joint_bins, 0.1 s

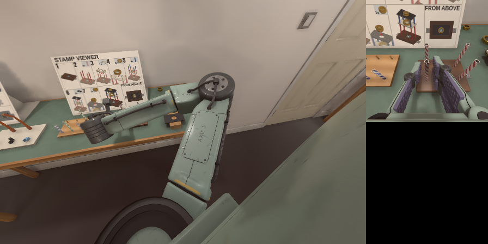R joints 62 106 -94 135 41 -85 -77, 757 -47 82, 78 -31 -55, -37 -93 0, 23. Torso joints 585. Base. Camera 222 -45 514, 56 -38 -74, -56 -83 0

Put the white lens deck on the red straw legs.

129 130 133 133 132 124 130 135 128 128 128 128
